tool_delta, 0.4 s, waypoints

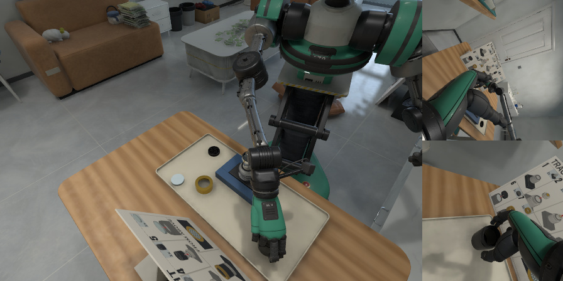R 130 601 237, 1 100 0, 6 0 -100, 70, tips 15 4 125, 24 89 125, 6 89 125, -10 40 67, -21 39 60. L 423 333 345, -93 -17 32, 36 -32 88, 96, tips 15 12 123, 21 -106 124, 4 -106 125, -13 -107 122, -28 -104 102. Base. Camera 667, -2 71 70, 100 3 0

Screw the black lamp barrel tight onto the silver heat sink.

R500500505500500500495t500502500i500496500m500496500r500500499l500500500 L500500500 B500500500
